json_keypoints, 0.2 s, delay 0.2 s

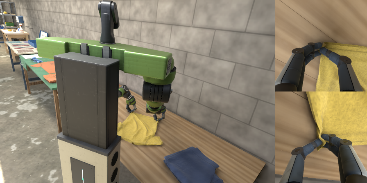R 704 -127 16, 4 8 -100, -3 100 7, 0, tips 0 -5 142, 12 8 144, -12 7 144. L 721 141 23, 21 0 -98, 4 -100 1, 0, tips 0 5 141, 12 -6 144, -12 -5 144. Base. Camera -633 -384 850, 87 31 -39, 36 -93 7
{"right": {"points": [699.6, -136.0, 135.3, 704.2, -136.9, 15.0, 703.6, -116.9, 16.5], "thumb": [0.0, -4.7, 142.0], "index": [11.5, 8.2, 143.7], "middle": [-11.5, 6.9, 144.0]}, "left": {"points": [695.9, 140.9, 140.8, 721.6, 130.6, 23.6, 720.8, 150.6, 23.4], "thumb": [0.0, 4.6, 141.0], "index": [11.5, -5.7, 144.3], "middle": [-11.5, -5.4, 144.5]}, "base": [0.0, 0.0, 0.000]}

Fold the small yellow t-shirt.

{"right": {"points": [687.4, -138.2, 151.2, 699.7, -142.2, 31.5, 699.1, -122.2, 32.4], "thumb": [0.0, 14.5, 130.3], "index": [11.5, -8.7, 135.9], "middle": [-11.5, -9.0, 136.0]}, "left": {"points": [688.1, 135.7, 159.4, 719.4, 126.0, 43.5, 718.9, 146.0, 43.5], "thumb": [0.0, -13.2, 130.8], "index": [11.5, 10.7, 136.2], "middle": [-11.5, 11.4, 135.5]}}
